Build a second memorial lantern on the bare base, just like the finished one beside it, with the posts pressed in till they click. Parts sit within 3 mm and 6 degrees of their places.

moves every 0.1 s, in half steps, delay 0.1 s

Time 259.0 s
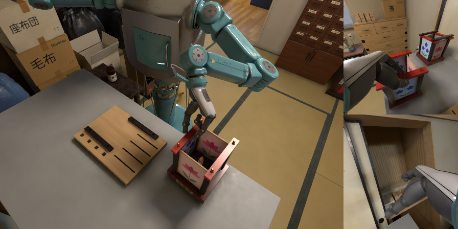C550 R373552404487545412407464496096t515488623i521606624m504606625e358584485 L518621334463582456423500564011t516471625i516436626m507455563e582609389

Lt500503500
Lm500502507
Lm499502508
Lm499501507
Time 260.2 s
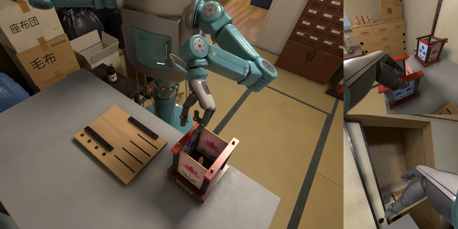C550 R373551404487545412407464496096t515488623i521606624m504606625e358584484 L516613335461582457426500567015t515474625i516431626m506457574e579607386

L450498511500526500500
L439508513500532500500
L434518515500536500500e489506496
L432524514500538500500
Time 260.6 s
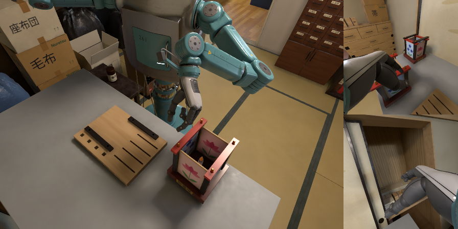C550 R373552404487545412407464496096t515488623i521606624m504606625e358584484 L504614337454582466441500581015t515474625i516431626m506457574e576608385

L432528514499538502500
L429530515499538502500
L429534515500538500500
L429536515500538500500
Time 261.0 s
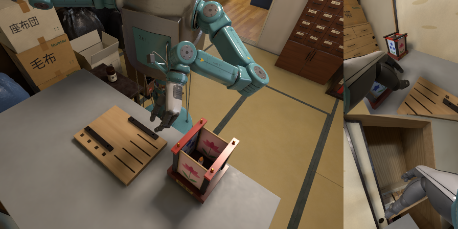C550 R373551404487545412407464496096t515488623i521606624m504606625e358584484 L489620341446582480466500594015t515474625i516431626m506457574e573611384

L429538515502538501500
L429540515502538501500
L429540515499538502500e476516498
L429542515499538502500e474514497
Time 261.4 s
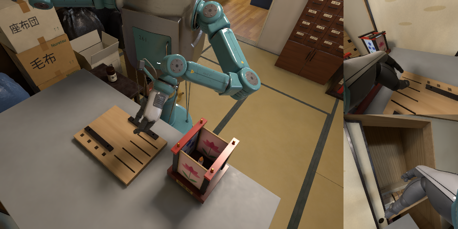C550 R373551404487545412407464496096t515488623i521606624m504606625e358584484 L473628344443582497494500600015t515474625i516431626m506457574e567615384

L429542515499538502500
L428544514500538500500
L428546514500538500500
L428546514499538502500
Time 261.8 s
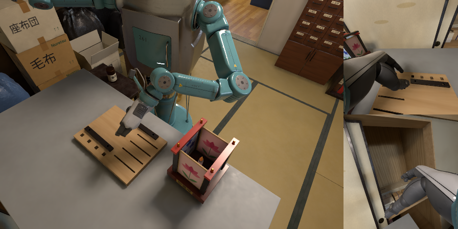C550 R373551404487545412407464496096t515488623i521606624m504606625e358584484 L458638348445582513522500597015t515474625i516431626m506457574e560619383

L428546514499538502500
L428546514500536500500
L430544513500534500500
L436542514500532500500
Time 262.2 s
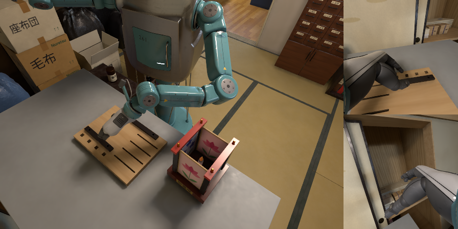C550 R373551404487545412407464496096t515488623i521606624m504606625e358584484 L442648352450582528548500588015t515474625i516431626m506457574e549622382

L450534511499526502500
L465524508499518502500
L484512504500510500500
L495502501
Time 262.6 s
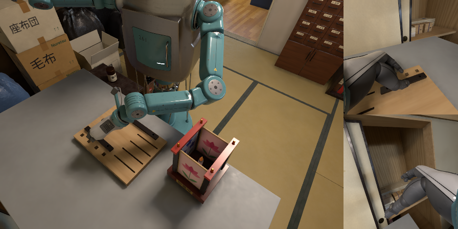C550 R373551404487545412407464496096t515488623i521606624m504606625e358584484 L433654354455582536563500578015t515474625i516431626m506457574e538623382

hold
hold
L501522498e502502501
L501542498t500496500i500505500
L501544498t500494500i500507500
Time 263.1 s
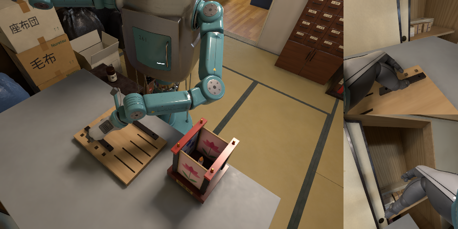C550 R373551404487545412407464496096t515488623i521606624m504606625e358584484 L433656354455582536563500578015t515474625i516431626m506457574e537623382

L499534502i500507500
L500518500t499495500i500508500
Lt500499499i500504499
Lt500493498i501508497m500500499
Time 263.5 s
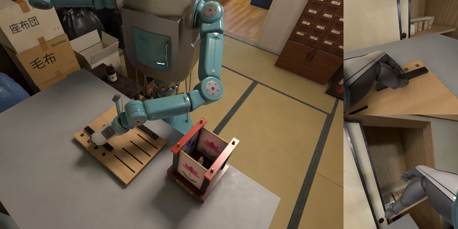C550 R373551404487545412407464496096t515488623i521606624m504606625e358584484 L433662354455582536563500578008t516470625i516438627m506457574e537625383

Lt500487496i502513495m500500497
Lt500484495i502515495
Lt500484495i502514495m500500497
Lm500500497
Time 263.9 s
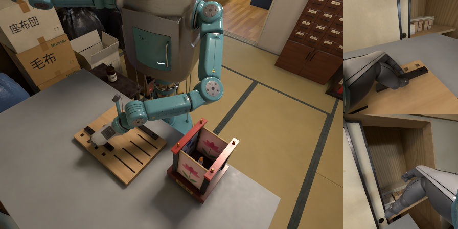C550 R373551404487545412407464496096t515488623i521606624m504606625e358584485 L433663354455582536563500578006t516470624i516440626m506457572e537625383

Lm500500497
L502502501m500500497
L502490501
L500474500m500500497
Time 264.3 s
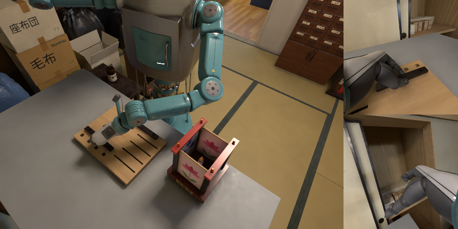C550 R373552404487545412407464496096t515488623i521606624m504606625e358584485 L433662354455582536563500578006t516469624i515440626m506456568e537625383

L502454497t500488497i502512496m500500497
L505440491t500492498i501508498m500500497
L513424482t500493498i501507498m500499498
L521414468
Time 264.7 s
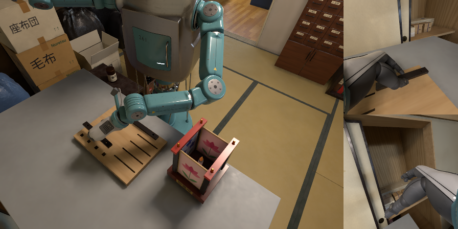C550 R373551404487545412407464496096t515488623i521606624m504606625e358584484 L434652353455582536563500578007t515470624i515439626m507456564e538622382

L531414458500502500500
L540422447
L548430440
L555438437
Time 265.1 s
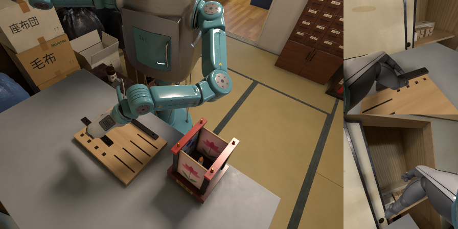C550 R373551404487545412407464496096t515488623i521606624m504606625e358584484 L441635343456582536564500577007t515470624i515439626m507455564e540613377

L564446437e523462488
L569454436e525464489
L575460437e525470493
L580466442e524474495
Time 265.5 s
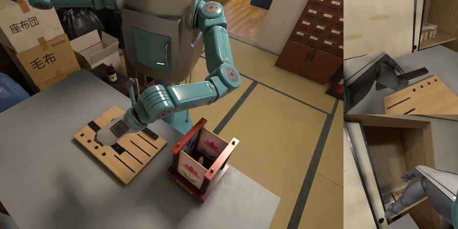C550 R373552404487545412407464496096t515488623i521606624m504606625e358584484 L455623329456582537564500577007t515470624i515439626m507455564e545605375

L584470447
L589474450
L594480457
L597484464
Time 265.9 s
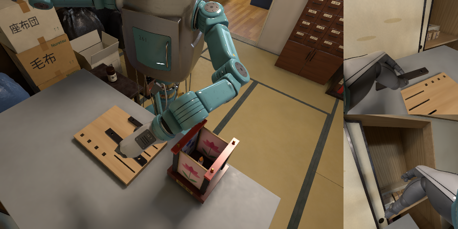C550 R373551404487545412407464496096t515488623i521606624m504606625e358584484 L474617318456582537564500577007t515470624i515439626m507455564e550600374

L599486469
L600490475
L602494483500502500500
L603496490
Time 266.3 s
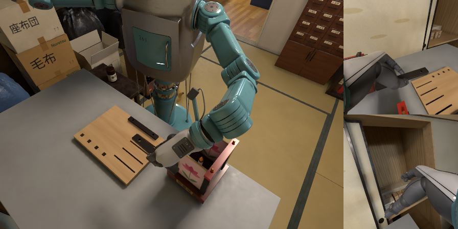C550 R373552404487545412407464496096t515488623i521606624m504606625e358584484 L495615312455582537564500577007t515470624i515439626m507455564e558598375

L598498494
L589500498
L571500501e535488511
L549500503e526490508
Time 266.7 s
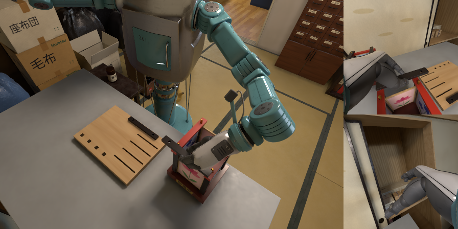C550 R373551404487545412407464496096t515488623i521606624m504606625e358584484 L515614311456582537564500577007t515470624i515439626m507455564e566596377

L525500501
hold
L500500500
hold
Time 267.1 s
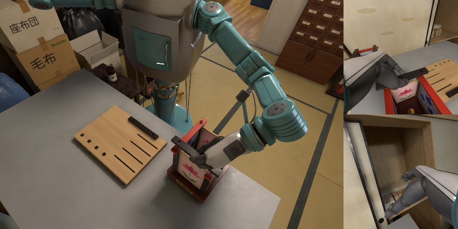C550 R373552404487545412407464496096t515488623i521606624m504606625e358584484 L520614312456582537564500577007t515470624i515439626m507455564e569595379

hold
hold
L501502503502498501500
L502502504502496504500
L502510504
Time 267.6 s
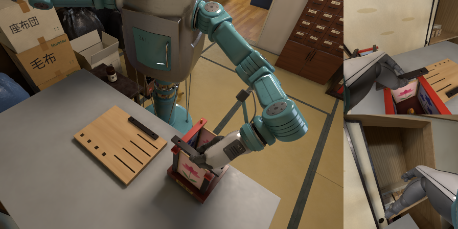C550 R373552404487545412407464496096t515488623i521606624m504606625e358584484 L520614312455581537564500577007t515470624i515439626m507455564e570595379

L502518501
L500522500
L500520500
L500512500
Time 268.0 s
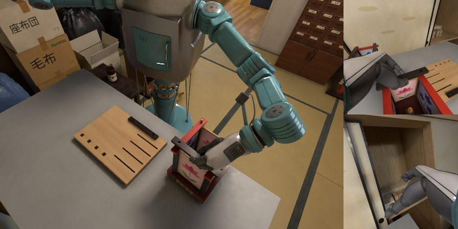C550 R373552404487545412407464496096t515488623i521606624m504606625e358584484 L520617312454581537563500578007t515470624i515439626m507455564e571597380

hold
hold
Lt501494499i501505499m500500501
Lt500498500i500502500m500500501
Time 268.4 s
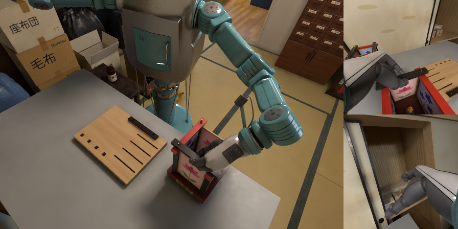C550 R373551404487545412407464496096t515488623i521606624m504606625e358584484 L520619312454581537563500578007t515470624i515439626m507455564e571598380

Lt500501500i500499500m500500499
Lm500500499
Lt500502500i500499500
Lt500503500i500498500
Lt500505500i500494500m500500502
Lt500503500m500499504
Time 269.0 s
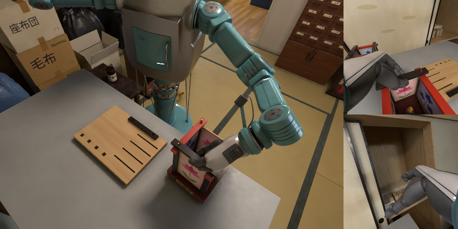C550 R373551404487545412407464496096t515488623i521606624m504606625e358584484 L520619312454581537563500578011t515472624i515437626m507455563e571598380

Lt500501500m500501504
Lt500499500m500503505
Li499500499m500502505
hold
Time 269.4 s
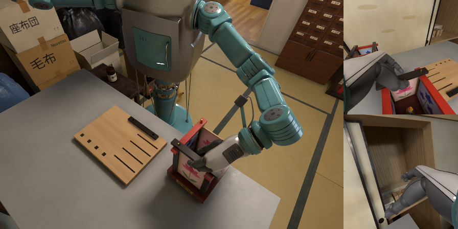C550 R373551404487545412407464496096t515488623i521606624m504606625e358584484 L520619312454581537563500578016t515475624i515431626m507457568e571598380

L500496500i500501500
L500484500m500500502
L499470502
L495456504499500497500
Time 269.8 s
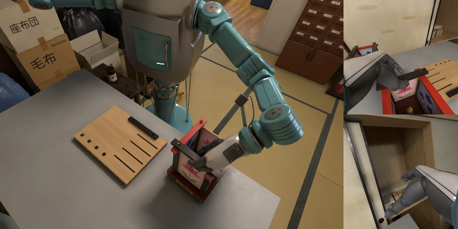C550 R373551404487545412407464496096t515488623i521606624m504606625e358584484 L520617312454581537563500578015t515474624i515432626m507457572e571598380

L492448509496500495500m499499501
L486454517493500492500
L481466526490500490500m500499501
L474482533489500487500
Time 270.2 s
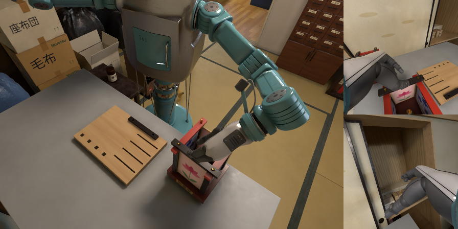C550 R373551404487545412407464496096t515488623i521606624m504606625e358584484 L518608314457583535563500578015t515474624i515432626m506457573e572594380

L467496541487500483500
L458510549482500478500
L450524559480500475500
L446538566478500474500
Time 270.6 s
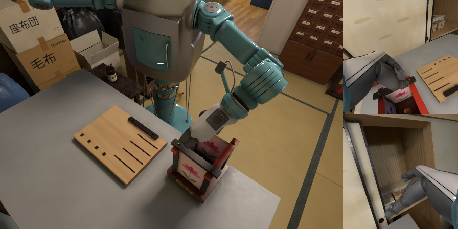C550 R373552404487545412407464496096t515488623i521606624m504606625e358584484 L512607322468591525563500578015t515474624i515432626m507456574e578595383

L445546568478500471500e512500507
L444552569478500471500e500502500
L444556569478502471500
L442564568478502471500
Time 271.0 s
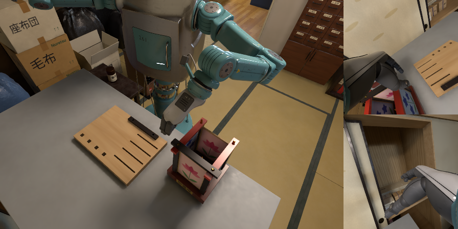C550 R373552404487545412407464496096t515488623i521606624m504606625e358584484 L501616336489599509562500578015t515474624i515432626m507456574e580596384

L443568567478500471500
L446570566477500473500
L446572566477500473500
L446574566478500471500
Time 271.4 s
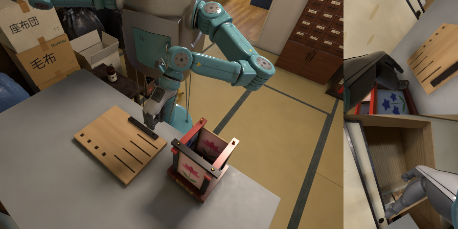C550 R373552404487545412407464496096t515488623i521606624m504606625e358584484 L490631350510599492562500578015t515474624i515432626m507456574e571601380

L445574563478500471500
L449570561478500474500
L455566555481500477500
L466552543485500482500
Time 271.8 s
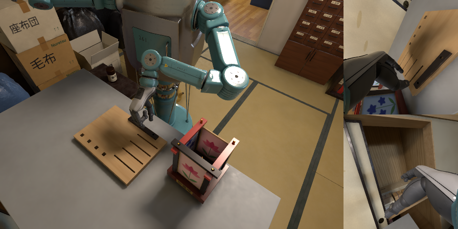C550 R373552404487545412407464496096t515488623i521606624m504606625e358584484 L479646363530592476562500578015t515474624i515432626m507456574e551610377

L476536530489500487500
L487520515495500493500
hold
hold
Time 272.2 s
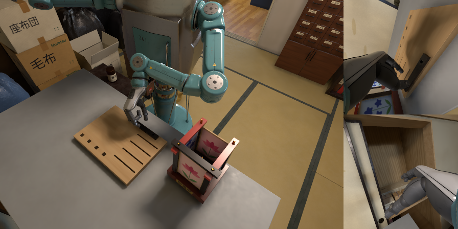C550 R373551404487545412407464496096t515488623i521606624m504606625e358584484 L474654369539586468562501578015t515474624i515432626m507456574e539616378

hold
L486484488e491484495
L470468476e477474491
L456452463
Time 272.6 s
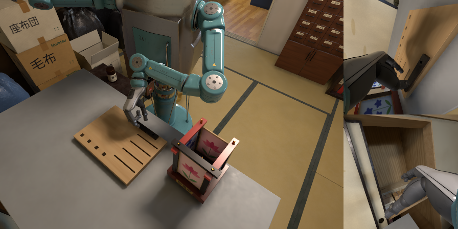C550 R373551404487545412407464496096t515488623i521606624m504606625e358584484 L473653368539587469562500578015t515474624i515432626m507456574e538614378

L449444457
L442436453
L440436452
L440434452
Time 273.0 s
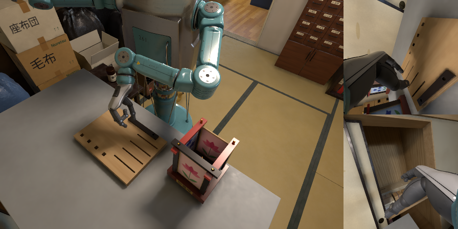C550 R373552404487545412407464496096t515488623i521606624m504606625e358584484 L462642359539587469562500578015t515474624i515432626m507456574e529607376

L440434452
L444438454
L451446458e454454508
L462458466
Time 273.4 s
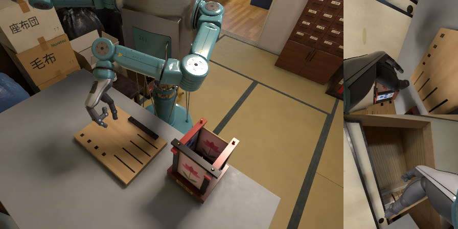C550 R373551404487545412407464496096t515488623i521606624m504606625e358584484 L450628349540587469562500578015t515474624i515432626m507456574e518598377

L474470478
L485484489
hold
hold
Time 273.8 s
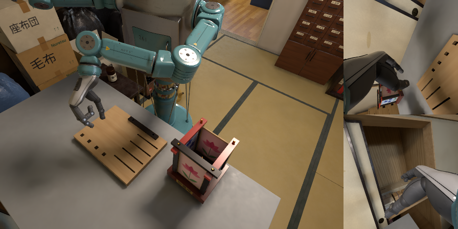C550 R373552404487545412407464496096t515488623i521606624m504606625e358584485 L444621344539587469562500578015t515474624i515432626m507456574e512592379

hold
L515516511
L530532524
L545548535
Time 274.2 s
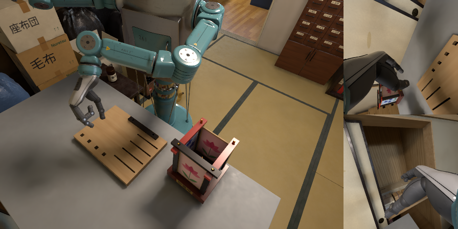C550 R373552404487545412407464496096t515488623i521606624m504606625e358584485 L444622345539587469563500578015t515474624i515432626m507456574e513593378

L554558543
L558564547
L560564548
L559564550e551538499
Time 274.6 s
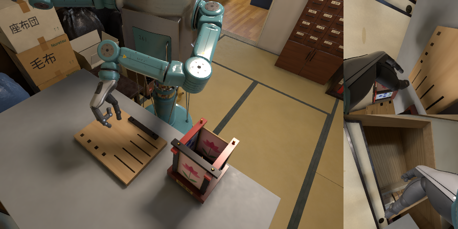C550 R373551404487545412407464496096t515488623i521606624m504606625e358584485 L455634353539587468563501578015t515474624i515432626m507456574e523602376

L560564548e550534501
L556562546
L549556542
L539542532
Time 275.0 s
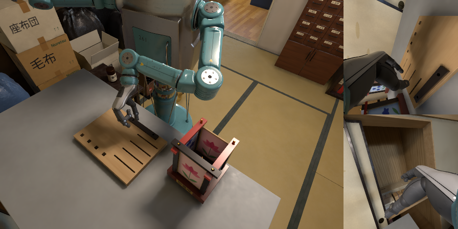C550 R373552404487545412407464496096t515488623i521606624m504606625e358584484 L468648364539587468563501578015t515474624i515432626m507456574e534611377

L526528522
L515516511
hold
hold
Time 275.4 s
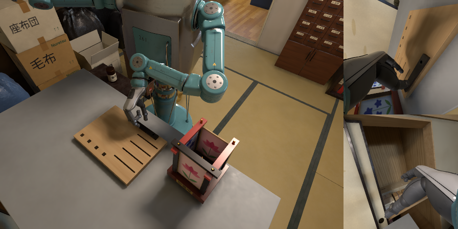C550 R373551404487545412407464496096t515488623i521606624m504606625e358584484 L474654369539587468562501578015t515474624i515432626m507456574e539615378

L500500500
L500504500
L500520500
L500538500t500497500i500505500
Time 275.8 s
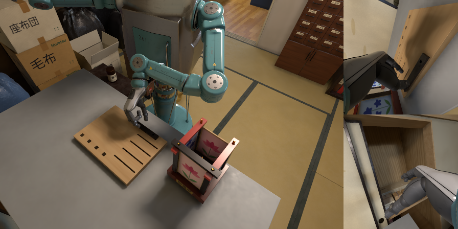C550 R373551404487545412407464496096t515488623i521606624m504606625e358584484 L474655369539587469562500578015t515474624i515432626m507456574e539615378

L500542500t500495500i500507500
L500534500t500495500i500507500
L500520500t500495500i501507500
Lt501498500i501504499
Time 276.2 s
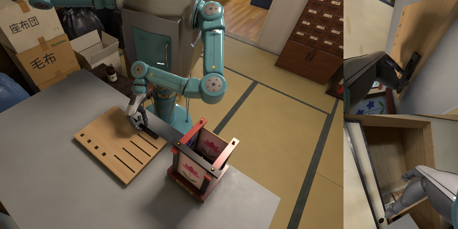C550 R373551404487545412407464496096t515488623i521606624m504606625e358584484 L474662369539587468562501578008t515471625i515439626m507456574e540619380

Lt501492498i501508497m500500499
Lt502487496i503513495m500500497
Lt502485495i503515494
L501506503i503517494m500500497
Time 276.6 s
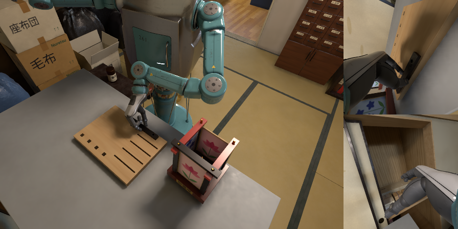C550 R373552404487545412407464496096t515488623i521606624m504606625e358584484 L474662369539586468562501578006t515469624i516439626m507456572e540619380

Lt501486496m500500497
Lm500500497
L501504503m500500497
L501490503
L501474503m500500497e498482492
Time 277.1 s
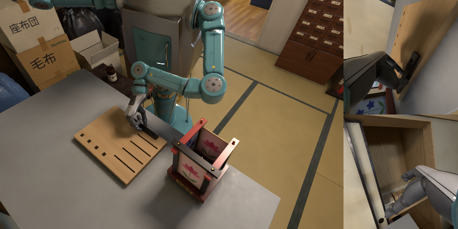C550 R373552404487545412407464496096t515488623i521606624m504606625e358584484 L474662369539586468562501578006t515469624i515439626m507456568e540619380

L500452500t501488497i502514496m500500497
L503436499t500492498i501509498m500500497
L507418495t501493498i501507498m500499498
L517404491e508440479
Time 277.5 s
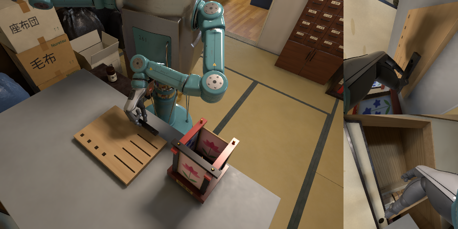C550 R373551404487545412407464496096t515488623i521606624m504606625e358584484 L474653369539587468562501578007t515470625i515440626m507456565e539614378

L528400484e522410474
L540404479t500491498i501508498e538392478
L553412473t500492498e560392488
L563420467e578398501
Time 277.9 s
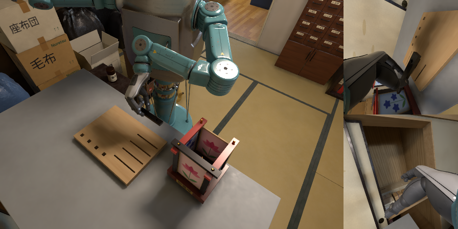C550 R373551404487545412407464496096t515488623i521606624m504606625e358584484 L480633366539587468563501578008t515470624i516440626m507455564e544597373

L571430460e589420514
L578440457500502500500m500500501e596452525
L583452456t501492498e601478533
L587462453t501490498i502510497m499500500
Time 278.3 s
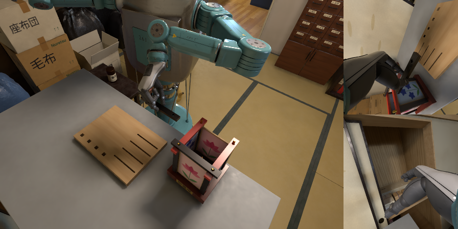C550 R373551404487545412407464496096t515488623i521606624m504606625e358584484 L495618358539587468563501578008t515470624i515439626m507455564e563581376

L591470451t501489497i502512496m500500499
L593478450500502500500t501488497i502513496
L594486448t502486496i502514495m500500499
L593494450t502485495i503516494
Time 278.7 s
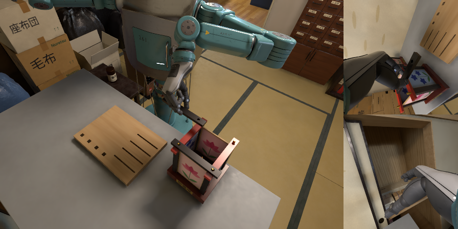C550 R373552404487545412407464496096t515488623i521606624m504606625e358584484 L514611348538587468564501577007t515470624i516440626m507455564e583581386

L588502451498500499500
L578510457i502515495
L559518469
L537522480
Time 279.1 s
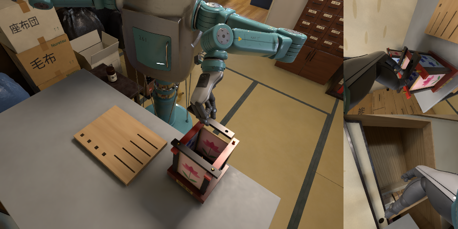C550 R373551404487545412407464496096t515488623i521606624m504606625e358584484 L533611338538586467564501577007t515470624i517440626m506455563e597583397

L517516491t501487497i502513496
Lt501492498i501509497
L500500500500502500500t501493499i501508498
Lm500500501
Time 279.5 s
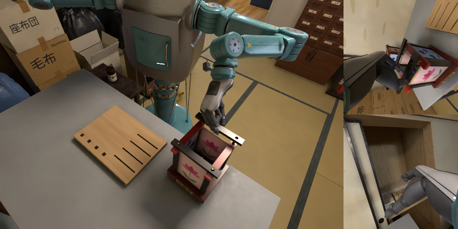C550 R373551404487545412407464496096t515488623i521606624m504606625e358584484 L538614335538586467564501577007t515470624i515440626m506455563e600584400

Lt501492498
hold
L498500499500502500500
L498504499
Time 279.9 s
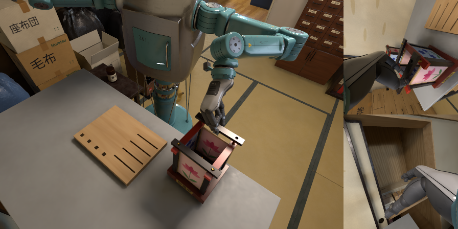C550 R373551404487545412407464496096t515488623i521606624m504606625e358584484 L538614335538586467565501576008t515470625i515440626m506455564e600584401

L498510499502502501500
L499518502
L500522500
L500520500
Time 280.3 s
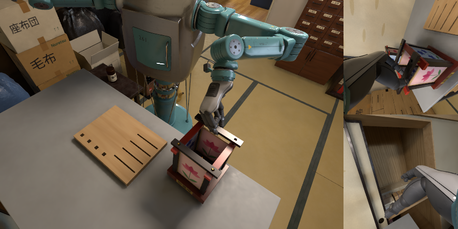C550 R373551404487545412407464496096t515488623i521606624m504606625e358584484 L537616335537587467566500575008t515470624i515440626m506455564e600585401

L500512500
hold
hold
Lt500496499i500504499
Lt501500500i500501500
